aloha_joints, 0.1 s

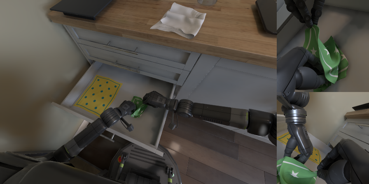R joints 77 32 -108 98 55 13 3, 431 75 582, 11 61 -78, 17 77 62, 0, tips 12 39 125, 17 49 125, 4 46 125, -12 47 121, -28 49 110. L joints 2 31 -27 122 7 -57 17, 384 156 494, 4 2 -100, -92 38 -3, 0, tips 15 -41 126, 21 -54 126, 4 -50 127, -13 -47 122, -28 -49 109. Torso joints 110. Base. Head 14 46. Camera 210 20 1154, 44 17 -88, 23 -97 -7
[0.042, 0.534, -0.468, 2.130, 0.118, -0.995, 0.300, 0.00, 0.015, -0.041, 0.126, 0.021, -0.054, 0.126, 0.004, -0.050, 0.127, -0.013, -0.047, 0.122, -0.028, -0.049, 0.109, 1.337, 0.566, -1.886, 1.716, 0.959, 0.218, 0.044, 0.00, 0.012, 0.039, 0.125, 0.017, 0.049, 0.125, 0.004, 0.046, 0.125, -0.012, 0.047, 0.121, -0.028, 0.049, 0.110, 0.110, 0.000, 0.000, 0.000, 0.244, 0.804]

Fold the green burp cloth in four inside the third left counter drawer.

[0.047, 0.541, -0.462, 2.170, 0.128, -1.036, 0.303, 0.00, 0.017, -0.064, 0.117, 0.020, -0.042, 0.121, 0.005, -0.042, 0.123, -0.013, -0.047, 0.122, -0.028, -0.049, 0.109, 1.336, 0.566, -1.885, 1.716, 0.959, 0.218, 0.043, 0.00, 0.018, 0.062, 0.115, 0.019, 0.036, 0.120, 0.005, 0.041, 0.122, -0.012, 0.047, 0.121, -0.028, 0.050, 0.110, 0.110, 0.000, 0.000, 0.000, 0.244, 0.804]
